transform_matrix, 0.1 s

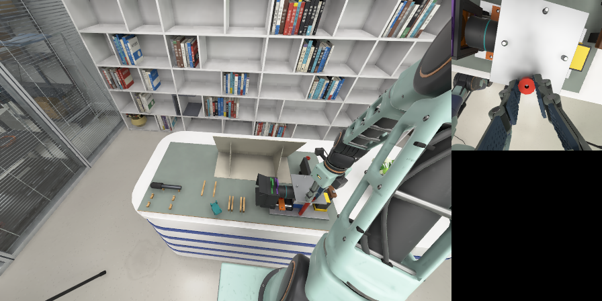R 374 -159 186, 0 0 -100, 48 -87 0, 24. Base. Camera 1 144 787, 69 7 -72, 11 -99 0
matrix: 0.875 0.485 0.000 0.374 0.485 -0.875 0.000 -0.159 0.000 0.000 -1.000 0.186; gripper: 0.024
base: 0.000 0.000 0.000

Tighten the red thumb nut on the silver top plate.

matrix: 0.998 0.061 0.000 0.373 0.061 -0.998 0.000 -0.159 0.000 0.000 -1.000 0.186; gripper: 0.012
